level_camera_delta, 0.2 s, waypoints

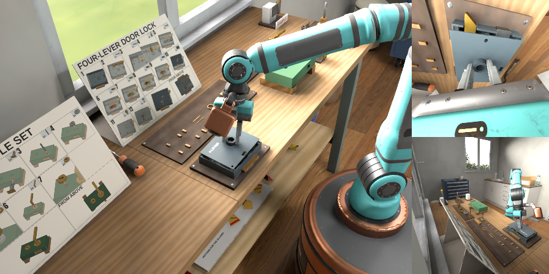R 33 816 930, -10 96 -26, 97 4 -23, 29. Camera 1737, -3 65 76, 100 5 0

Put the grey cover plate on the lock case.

R501504499500500500471
